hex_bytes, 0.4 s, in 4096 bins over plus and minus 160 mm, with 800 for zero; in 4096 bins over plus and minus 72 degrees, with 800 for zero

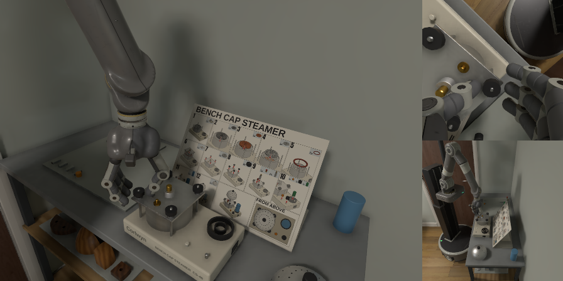R -152 401 504, 0 100 0, -99 0 -13, 35, tips 0 -30 176, 30 28 179, 0 28 178, -30 28 178. Base. Camera 1342, 3 45 89, 100 -7 0

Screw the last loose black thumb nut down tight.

800800800800800800EE48008697E980079E7ED80079F7ED8007AB7F3800800800
